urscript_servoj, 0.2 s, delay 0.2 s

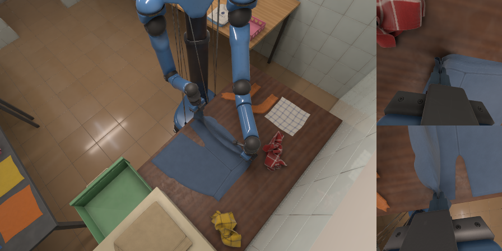R joints -30 1 125 4 -110 -11, 407 -14 145, 21 19 -96, 67 -74 0, 4. L joints 1 43 49 -3 -88 41, 688 241 78, 6 5 -100, 67 -74 0, 6. Torso joints 682. Base. Camera 986 -28 1232, -43 -6 -90, 4 100 -8
servoj([-0.5186, 0.0156, 2.1798, 0.0633, -1.9152, -0.1893]) # right
rq_move(244) # right
servoj([0.0220, 0.7510, 0.8582, -0.0520, -1.5436, 0.7132]) # left
rq_move(239) # left
set_torso([0.682])
set_base([0.000, 0.000, 0.0000])

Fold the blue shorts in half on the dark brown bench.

servoj([-0.5037, 0.0157, 2.1750, 0.0737, -1.9095, -0.1986]) # right
rq_move(245) # right
servoj([0.0170, 0.7660, 0.8249, -0.0558, -1.5284, 0.7193]) # left
rq_move(244) # left
set_base([0.016, -0.018, 0.0001])
